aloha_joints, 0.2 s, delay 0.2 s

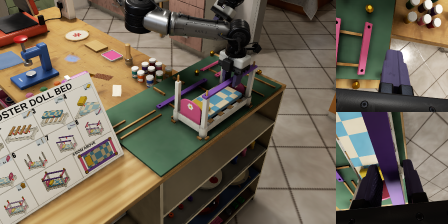R joints 85 16 -92 62 87 -85 -52, 656 -99 194, 0 0 -100, 99 14 0, 32. L joints 85 64 -105 142 89 -45 -6, 299 143 201, -9 -60 -79, -97 -12 21, 0. Torso joints 412. Base. Camera 1293 -849 817, -63 46 -63, 59 81 1
[1.480, 1.113, -1.833, 2.482, 1.548, -0.784, -0.112, 0.00, 1.485, 0.282, -1.603, 1.075, 1.524, -1.483, -0.913, 0.34, 0.412, 0.000, 0.000, 0.000]

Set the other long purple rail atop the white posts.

[1.475, 1.111, -1.836, 2.480, 1.540, -0.780, -0.112, 0.00, 1.520, 0.337, -1.598, 1.200, 1.542, -1.513, -0.845, 0.34, 0.414, 0.000, 0.000, 0.000]
